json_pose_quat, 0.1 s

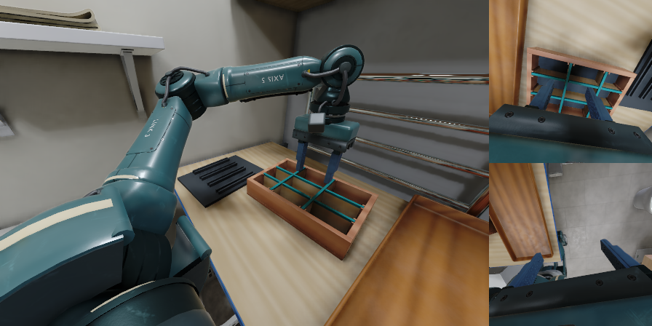R 349 -331 324, 0 0 -100, 0 -100 0, 110. L 428 201 160, 0 0 -100, 0 100 0, 60. Base. Head 48 29. Camera 90 67 362, 59 65 -48, 74 -67 0
{"right": {"position": [0.349, -0.331, 0.324], "rotation": [0.000, -1.000, 0.000, 0.000], "gripper": 0.110}, "left": {"position": [0.428, 0.201, 0.160], "rotation": [0.001, -0.002, 1.000, -0.001], "gripper": 0.060}, "base": [0.000, 0.000, 0.000], "head": [0.836, 0.506]}

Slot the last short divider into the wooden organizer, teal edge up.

{"done": true}
